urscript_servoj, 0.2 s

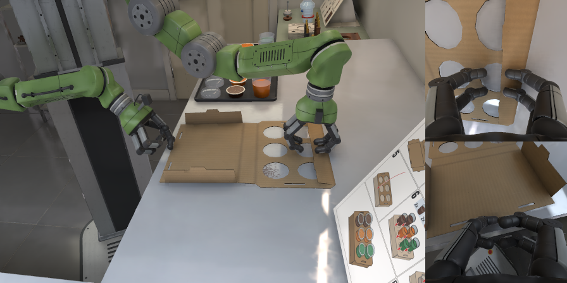R joints -71 -40 50 86 144 62 -80, 280 188 11, 46 55 -70, 77 -64 0, 0, tips 1 -3 144, 18 11 108, -18 11 108, -18 -11 108. L joints 43 21 20 62 129 140 -31, 434 517 5, -4 -10 -99, 42 90 -10, 27, tips 18 21 130, 18 -22 130, -18 -22 131, -18 20 130. Torso joints 745. Base. Camera 1064 114 545, -80 20 -56, 30 95 -9
servoj([-1.2418, -0.7047, 0.8729, 1.4978, 2.5208, 1.0841, -1.4020]) # right
rq_move(255) # right
set_thumb([0.001, -0.003, 0.144]) # right
set_index([0.018, 0.011, 0.108]) # right
set_middle([-0.018, 0.011, 0.108]) # right
set_ring([-0.018, -0.011, 0.108]) # right
servoj([0.7564, 0.3579, 0.3555, 1.0877, 2.2495, 2.4367, -0.5497]) # left
rq_move(201) # left
set_thumb([0.018, 0.021, 0.130]) # left
set_index([0.018, -0.022, 0.130]) # left
set_middle([-0.018, -0.022, 0.131]) # left
set_ring([-0.018, 0.020, 0.130]) # left
set_torso([0.745])
set_base([0.000, 0.000, 0.0000])

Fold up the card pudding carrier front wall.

servoj([-1.2378, -0.6962, 0.8630, 1.4801, 2.5272, 1.0810, -1.4028]) # right
rq_move(245) # right
set_thumb([-0.001, -0.012, 0.148]) # right
set_index([0.018, 0.011, 0.109]) # right
servoj([0.7577, 0.3643, 0.3687, 1.0953, 2.2369, 2.4346, -0.5529]) # left
rq_move(193) # left
set_thumb([0.018, 0.025, 0.133]) # left
set_index([0.018, -0.022, 0.131]) # left
set_ring([-0.018, 0.023, 0.132]) # left
set_base([0.000, 0.000, -0.0003])
